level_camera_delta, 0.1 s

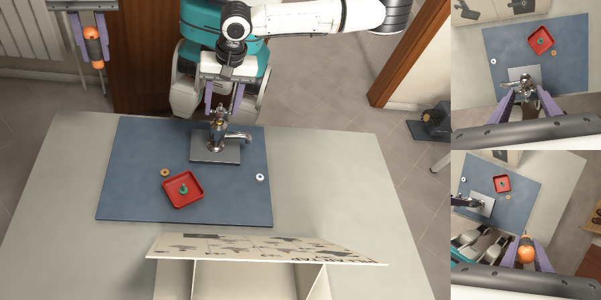R -233 501 621, 0 100 0, -97 0 -23, 32. L 66 628 604, 0 100 0, -100 0 -2, 59. Base. Camera 811, 10 79 60, 99 -12 0

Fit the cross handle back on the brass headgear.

R500500500500500500468 L500503500500500500490
